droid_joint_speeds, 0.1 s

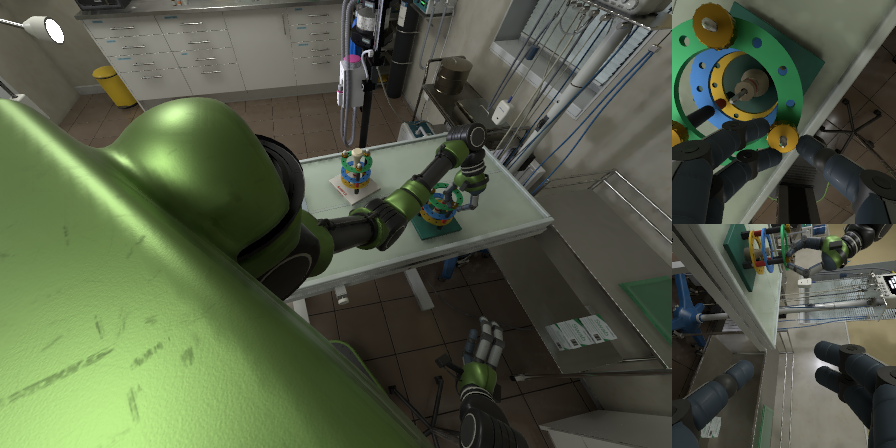R joints -25 -35 144 0 -68 1, 407 -72 198, 90 40 -17, 16 7 99, 49, tips 0 -34 145, 12 33 146, -12 33 146. L joints 5 43 67 42 -106 102, 699 205 168, -1 0 -100, 6 -100 0, 16, tips 0 19 145, 12 -20 148, -12 -8 144. Torso joints 655. Base. Head 52 57. Camera 74 55 812, 34 43 -83, 79 -62 0

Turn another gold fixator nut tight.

[-0.01, -0.02, 0.01, -0.01, 0.01, 0.01, 0.61, 0.000, 0.000, 0.000, 0.000, 0.000, 0.000, 0.000, 0.000, 0.000, 0.00, -0.02, 0.05, 0.00, -0.02, 0.02, 0.79, 0.000, 0.039, 0.000, 0.000, -0.025, -0.010, 0.000, -0.085, 0.002, 0.000, 0.000, 0.000, 0.00, 0.00, 0.00]
